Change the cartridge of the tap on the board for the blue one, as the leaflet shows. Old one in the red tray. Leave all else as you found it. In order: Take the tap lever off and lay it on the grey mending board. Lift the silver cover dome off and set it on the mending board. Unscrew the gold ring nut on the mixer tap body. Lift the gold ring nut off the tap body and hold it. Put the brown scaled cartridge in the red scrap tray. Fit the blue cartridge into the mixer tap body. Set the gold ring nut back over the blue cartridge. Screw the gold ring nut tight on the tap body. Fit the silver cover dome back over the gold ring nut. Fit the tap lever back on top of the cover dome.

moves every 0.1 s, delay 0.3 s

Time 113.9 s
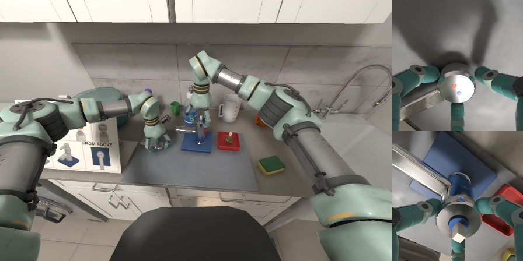C542 R504593369500600501600500496047t500470645i527516646m472517645e557549325 L452624359500600500599500488048t500531647i528483647m472484647e400550314 E499542

Lt500486495i485509494m515509494
Lt500474488i471517483m529516483
Lt500465481i461523472m538521472
Li462523472
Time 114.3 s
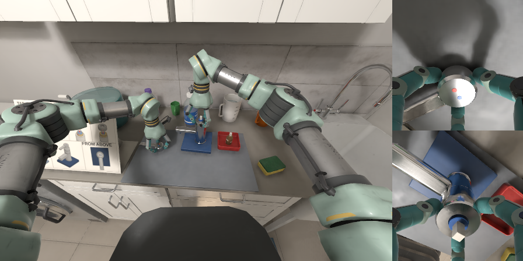C542 R504592368501600500600499496047t500470645i527516646m472517646e557548324 L452625359500600500599500488042t500529647i526485647m475486647e400551313 E499542

hold
Lt500468482
Li463524472m537522473
hold
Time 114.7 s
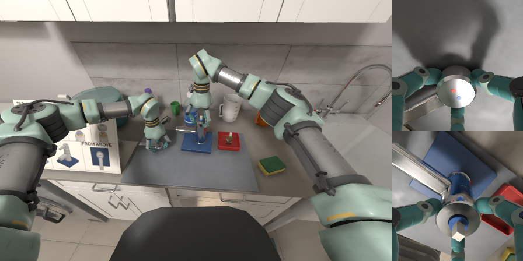C542 R504592368501600500600499496047t500470645i527516646m472517646e557548324 L452625358500600500599500488038t500526646i524485646m477486646e400551313 E499542

hold
L501497498
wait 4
R501498498t500516494i479487491m521488491
R501499498t500499500i499500500m501500500
Rt500499500i501501500m499501500
R500498499t500498500i502501500m498501500 L500497499
R500492499t500497500i502501500m498501500 L501490499
R501483499t500493500i505503500m495503500 L501481499501500500500
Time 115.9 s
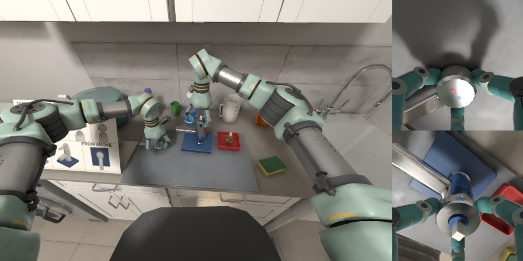C542 R504592368501600500600499496051t500468646i529517646m471517646e557548324 L452625358500600500599500488038t500526646i524485646m477486646e400551313 E499542

R503472498501500501500i505503500m495503500 L504469499503500500500
R506464495502500501500t500496501m496502500 L507460499506500499500t500469483i463525472
R517464488507500502500t500498501 L515453500511500498500
R530467481512500502500 L522449501516500496500
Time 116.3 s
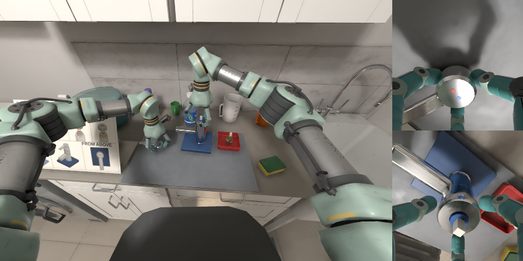C542 R504590368500600500600500496060t500462646i533519646m467520646e557546324 L452622358500600500599500488038t500526646i524485646m477486646e400550313 E499542

R544473473517500503500t500499500 L531447503518500495500
R554478468519500504500e579501482 L539447504518501495500
R560481464519500504500 L548448506513501497500
R562482463516500502500 L555451508507501499500
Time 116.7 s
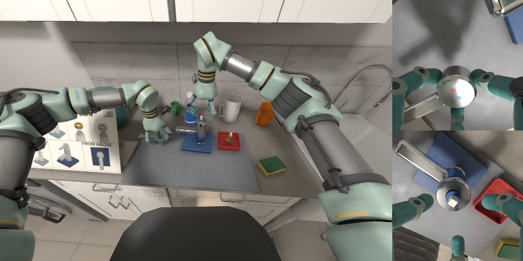C542 R509580365499600507600501496066t500459647i535521646m465521646e563540323 L457609359503599512599499488038t500526646i524485646m477486646e399543311 E499542

R563482462512500500500 L560454510499500501500
R562482463508500499500 L563457512493500502500
R560482464504500497500 L564460512488500503500
R556483466 L565463512486501504500
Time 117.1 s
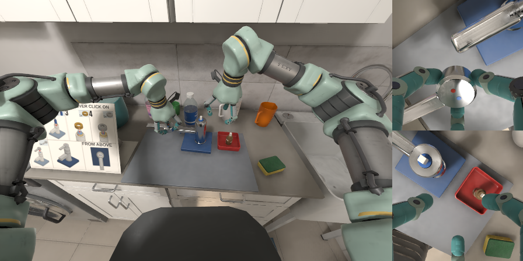C542 R526574356496596527600505497066t500459646i535521646m465521646e587541317 L470594362506597525599497486038t500526646i524485646m477486646e403536313 E499542

R546485472500501497500e534493473 L563465511485501504500
R534489478499501497500 L558470510486501503500
R520493486 L545481507489500502500
L529495505493500501500
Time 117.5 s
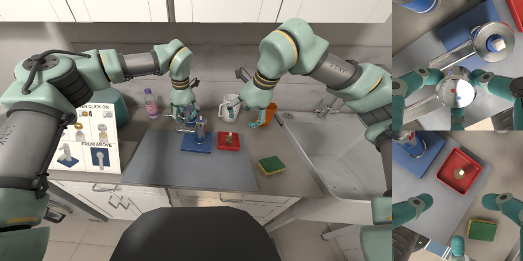C542 R543569345498595532600503497067t500459646i535521646m465521646e605538306 L489582366503599513599499486038t500526646i524485646m477486646e425527318 E499542

R502497497 L514502502i464526472
hold
L500501499
hold
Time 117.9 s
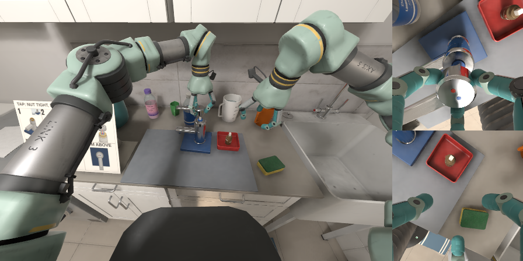C542 R550567341500595532600502497067t500459646i535521646m465521646e610537300 L503577368500600501599500486038t500526646i524485646m477486646e449523319 E499542

R500499498 L500499498
hold
hold
L498502498
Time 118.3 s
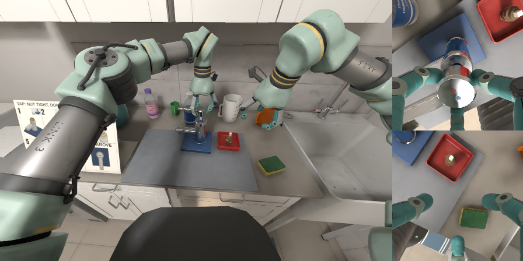C542 R551567341500595531600501497067t500459646i535521646m465521646e611536300 L504578368500600500599500486038t500526646i525485646m477486646e453524319 E499542

L498506497
L498508497
L499507497
L499505498
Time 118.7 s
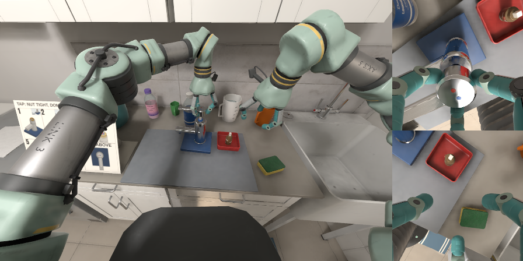C542 R551567341500595531600501497067t500459646i535521646m465521646e611537300 L504579368500600500599500486038t500526646i525485646m477486646e453524319 E499542

L499503498
L499502498
L498502498
L498502498
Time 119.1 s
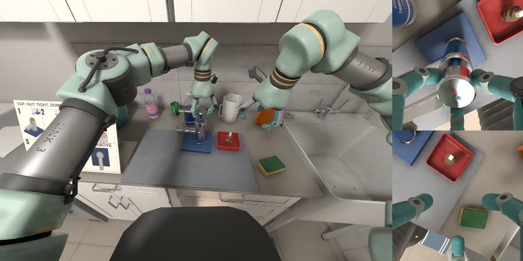C542 R551567341500595531600501497067t500459646i535521646m465521646e611537300 L504581368500600501599500486038t500526646i525485646m477486646e452526319 E499542

L498502498
L499502498
L499503498
hold
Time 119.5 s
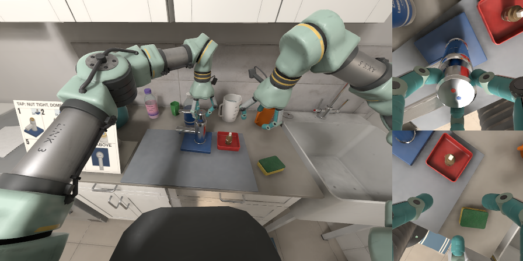C542 R551567341500595531600501497067t500459646i535521646m465521646e611537300 L504582368500600501599500486038t500526646i525485646m477486646e452526319 E499542

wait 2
L499500499t500469484i463525472m535523473
L499497499
L499494498
L499492498
L499492498
